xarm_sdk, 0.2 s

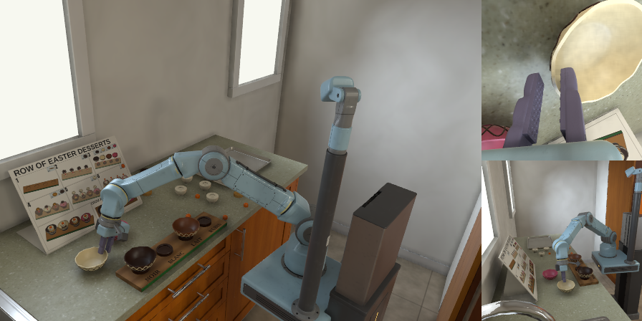R 524 524 44, -4 38 -92, -10 92 39, 18. Base. Camera -422 1034 884, 56 -71 -43, -76 -64 7
arm.set_servo_cartesian([524.4, 523.9, 44.0, 157.4, 0.0, -173.7])
arm.set_gripper_position(212)
base.move(0.0, 0.0, 0.0)

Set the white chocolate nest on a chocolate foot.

arm.set_servo_cartesian([524.5, 522.8, 41.8, 157.3, 0.0, -173.8])
base.move(0.0, 0.1, 0.0)
